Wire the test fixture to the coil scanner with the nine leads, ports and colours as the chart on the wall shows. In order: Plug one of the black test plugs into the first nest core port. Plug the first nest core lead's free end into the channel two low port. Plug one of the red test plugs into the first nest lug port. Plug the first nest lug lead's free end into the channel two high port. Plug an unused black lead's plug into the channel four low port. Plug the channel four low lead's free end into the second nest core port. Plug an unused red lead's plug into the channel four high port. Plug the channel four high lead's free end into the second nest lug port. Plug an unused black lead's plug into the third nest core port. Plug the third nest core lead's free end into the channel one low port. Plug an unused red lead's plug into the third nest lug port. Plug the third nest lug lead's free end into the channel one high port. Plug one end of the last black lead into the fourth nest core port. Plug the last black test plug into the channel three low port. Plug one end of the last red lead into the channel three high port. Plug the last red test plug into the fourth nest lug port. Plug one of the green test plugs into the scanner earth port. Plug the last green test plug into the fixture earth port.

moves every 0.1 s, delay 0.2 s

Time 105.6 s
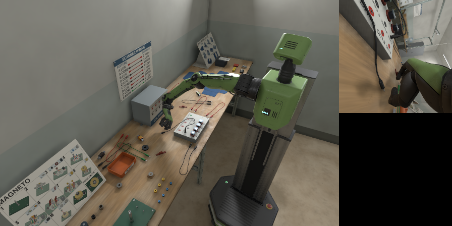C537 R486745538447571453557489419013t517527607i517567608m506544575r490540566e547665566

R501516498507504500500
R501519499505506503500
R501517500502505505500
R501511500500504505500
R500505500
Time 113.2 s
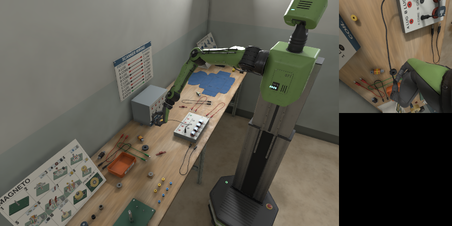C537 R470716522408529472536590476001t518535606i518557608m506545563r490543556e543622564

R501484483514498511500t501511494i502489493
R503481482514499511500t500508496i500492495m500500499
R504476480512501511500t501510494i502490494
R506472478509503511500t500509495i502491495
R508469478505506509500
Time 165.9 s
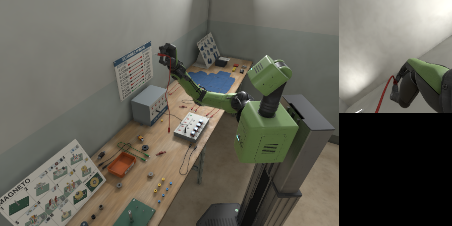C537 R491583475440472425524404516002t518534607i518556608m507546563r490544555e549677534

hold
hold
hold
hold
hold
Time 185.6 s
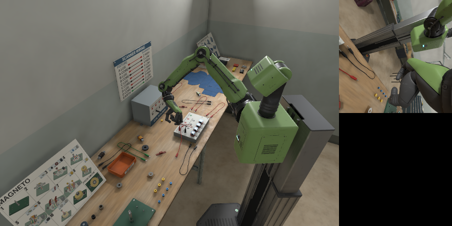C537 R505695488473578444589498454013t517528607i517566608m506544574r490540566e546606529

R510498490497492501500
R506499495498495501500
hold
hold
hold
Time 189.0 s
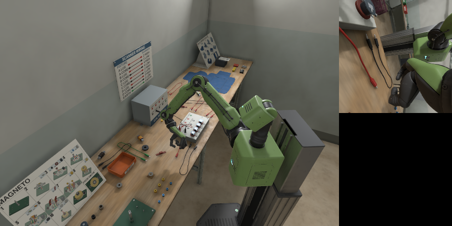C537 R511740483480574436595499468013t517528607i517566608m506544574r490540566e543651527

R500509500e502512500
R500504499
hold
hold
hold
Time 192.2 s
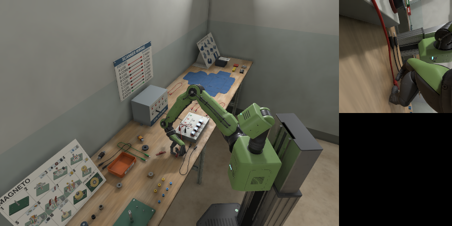C537 R511756485481577438596500471007t518531606i518562608m506544574r490540566e538661525

Rt500503500i500495500
Rt500503500i500495500
Rt500501500i500499500
Rt501505497i502494496m500500499r500500499
Rt502513492i503487491m500500497r500500497
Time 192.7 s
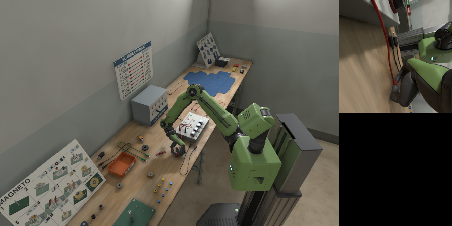C537 R511756485481577438596500471001t517534607i518557608m506544574r490540566e538661525

Rt503518489i504483488
Rt502517490m500500497r500500497
R500500500t502519489i504482489m500500497r500500497
R500497500m500500497e500496500
R500490500m500500497r500500497e500490500
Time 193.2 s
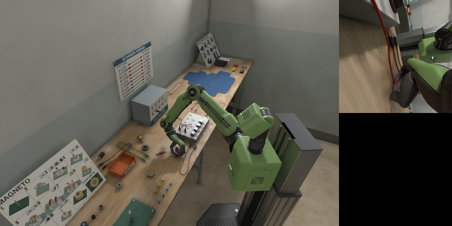C537 R510756485481577438596500471001t518534606i518557608m506544571r490540563e538661525

R501482500t501515491i503485491m500500497r500501497e500483500
R501476500t501510494i502489494m500500497e501478500
R500472500t501509495i502491495m500500497r500501497e502475501
R500474500m500500497e502476500
R501477500r500501498e501478500
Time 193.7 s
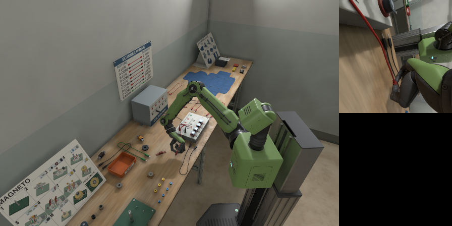C537 R510748485481576438596500471001t517534607i518556609m506544566r490541558e539651525

R501478500e500479500
R501477500m500501499r500502499e501478500
R501477500e500478500
R501477500e500478500
R501480500e499480500
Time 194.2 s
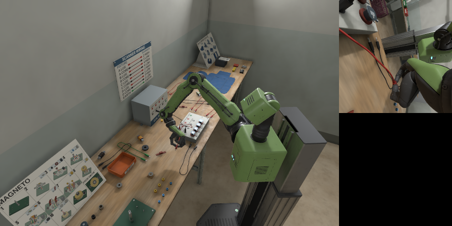C537 R510734485481576438596500471001t517534606i520556609m506544563r490543556e539639525

R501487500e498484500
R501494500
hold
hold
hold
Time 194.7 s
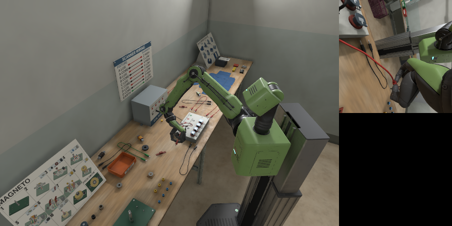C537 R511727485481577438596500471001t517534606i520556609m506545563r490543555e538632525

R500499500
hold
R497497498499499504500
R493493496498498509500
R491488493497496513500
R489485492496495516500
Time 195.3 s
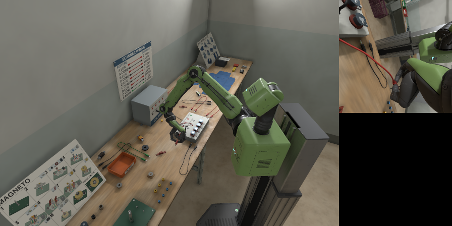C537 R509726484479575437596504472001t517534606i520556609m506545563r490543555e539631525

R488483492495495518500
R487482493496496518500
R486482493497496518500
R485481494497496519500
R484480496497498519500
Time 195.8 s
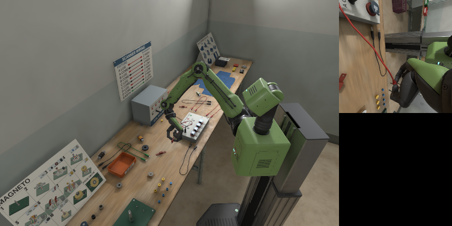C537 R502717480463561430593531479001t517534606i520556609m506545563r490543555e546625527

R482478499497500519500t502508496
R479477504497502519500
R477477509497504518500
R476477517495508515500
R477478524492511512500
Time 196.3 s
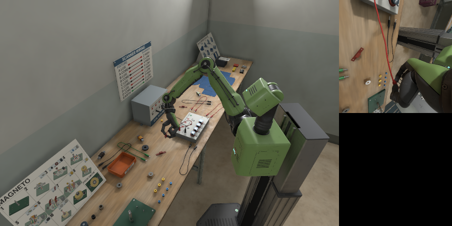C537 R491705479445540426576561477001t518534607i520556609m506545563r490543555e556624533

R481483530489513507500
R487488533487513501500
R491492533487513497500
R495495532486512495500
R499498531486511494500
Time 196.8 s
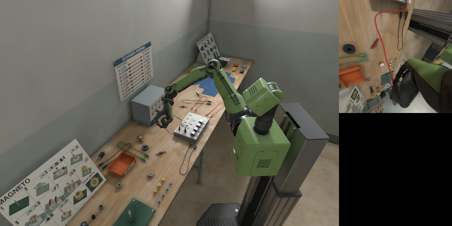C537 R480695495426520436560563450001t518534607i520556609m506545563r490543555e567637544

R501500530486510493500
R503501529486509491500
R504501527486509490500
R505502525486508490500t502510495i501490493
R506503524486508490500t502508496i501491494
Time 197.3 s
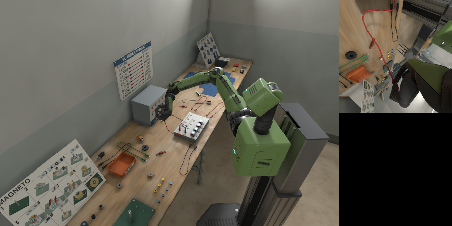C537 R480694512417516446555538426001t518534607i520556609m506545563r490543555e574652550

R507504524486507490500
R507504523486507490500
R507505522485507489500
R507505522485507489500
R508505522486506489500
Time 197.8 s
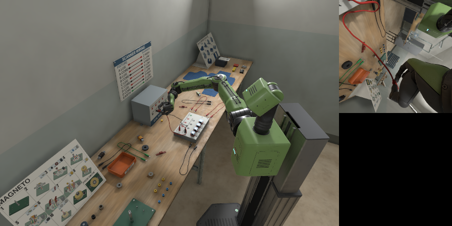C537 R483696526413519454548505412001t519534607i520556608m506545563r490543555e579665552

R508505521486506490500
R507505521485506490500
R507506521485506490500
R507506521485506490500
R507506520485505490500
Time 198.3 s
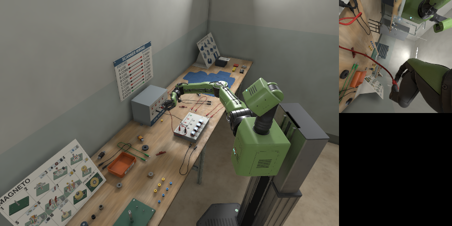C537 R487699538413525458535471411001t519534607i520556608m506545563r490543555e582676552

R507507519485505490500
R507508519484505491500
R507508519484505491500
R507509519484504491500
R507510518484504491500
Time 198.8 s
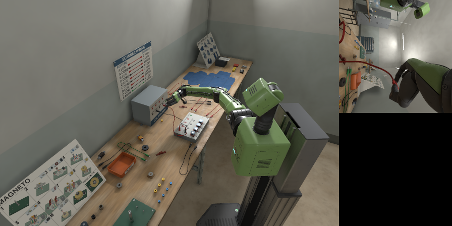C537 R491703549414529458518441421001t519534607i520556608m506545563r490543555e582687550

R507511517484504491500
R506512516484504491500
R504514515485505491500
R497517514490509491500
R488519513497512490500
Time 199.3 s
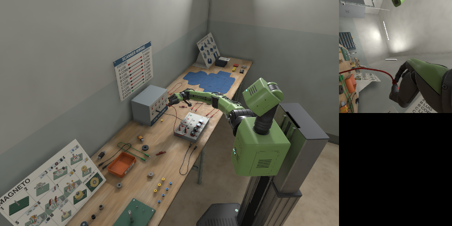C537 R495709559416531456500418442001t519534607i520556608m506545563r490543555e580695547

R483516511504513491500
R482511509510512492500t501511494i500490494
R484507506513509492500t501513493i501488493
R486504504512507493500t501515492i502487492
R489502503510505495500t501517490i503486490
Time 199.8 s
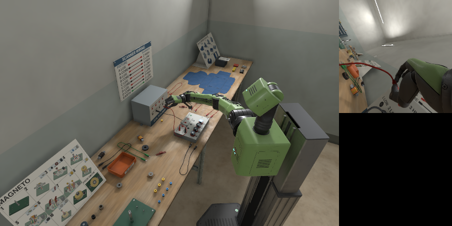C537 R488718566415546475475422442002t519534607i518556608m506545563r490543555e582693548

R492502502508504496500
Rt501512493i501489493m500501499
R499500500t501509495i501492495
hold
R500499500501500500500
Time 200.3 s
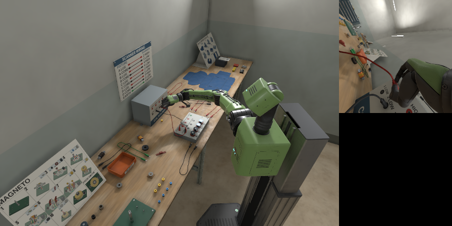C537 R483720567417555487465433434002t519534607i519556608m506545562r490543555e583688550

hold
hold
R498499500505500496500
R496499501512500492500
R495498501515500490500t500511494i501490494m500499501
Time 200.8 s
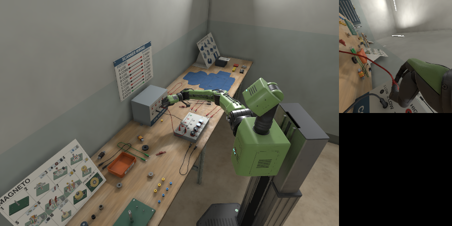C537 R483720567418556488465434433002t519534607i519556608m506546562r490543555e584686550

R494498501515500490500t500510495i501491495
R493499501515500490500t501512493i502489493
R494499501513499491500t501511494i502490494
R495499502511499493500t500510495i501491495
R496499502508500496500t500509495i501492495
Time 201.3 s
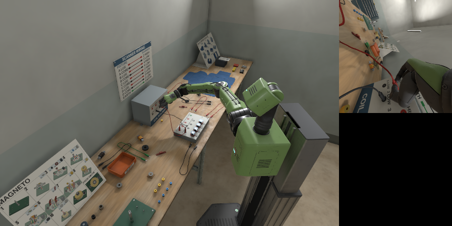C537 R481720569429570506456462419001t519534607i519556608m506545563r490543555e580669552

R496500501504501499500
R497500501501502500500
R498500501501502500500
R498500500
R498500500501501501500
